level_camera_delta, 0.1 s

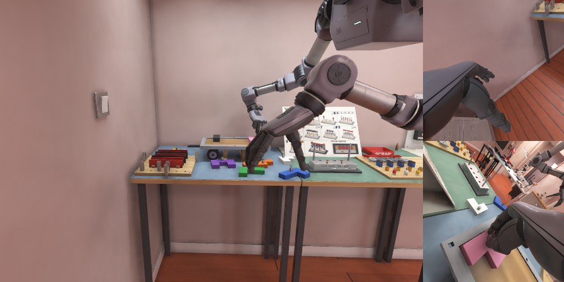R 268 309 1358, -6 99 -8, 45 -5 -89, 9, tips 14 33 124, 21 57 126, 5 56 126, -12 43 56, -28 41 51. L 148 193 536, 1 100 -9, 100 -2 -9, 96, tips 15 12 123, 26 -105 124, 5 -106 125, -16 -106 122, -40 -102 103. Base. Camera 415, 0 24 97, 100 0 0

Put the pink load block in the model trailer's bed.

R500501500500500500511t500492500i500508500m500509499r500499503l500499502 L500500500 B500500500
